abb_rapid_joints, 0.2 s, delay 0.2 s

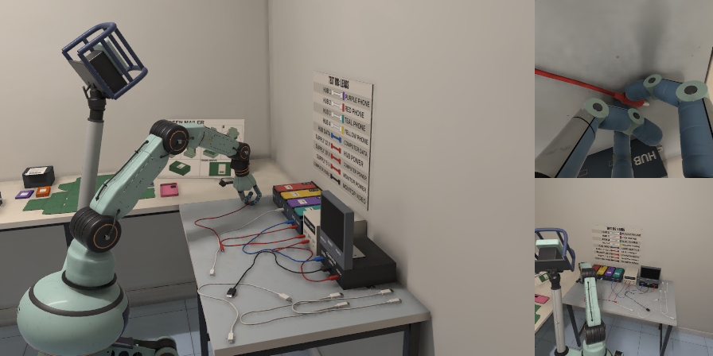R joints -35 32 73 -6 50 -7, 535 367 1, 18 17 -97, 71 66 24, 19, tips 0 28 102, 12 4 134, -12 3 134. Torso joints 74. Base. Camera 170 -1496 710, 22 93 -30, 97 -24 -2
MoveAbsJ [-34.6,31.9,73.1,-6.4,50.3,-6.8], vmax, fine, tool0;
g_MoveTo 19.3;
Set_thumb [0.0,28.1,101.9];
Set_index [12.4,3.6,133.7];
Set_middle [-11.6,3.2,133.5];
Set_torso [73.7];
Set_base [0.0,0.0,0.0];

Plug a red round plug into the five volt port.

MoveAbsJ [-34.2,23.4,77.3,-6.4,54.5,-5.5], vmax, fine, tool0;
g_MoveTo 4.5;
Set_index [2.1,1.5,128.4];
Set_middle [-0.8,0.6,127.4];
Set_base [0.1,0.0,0.0];
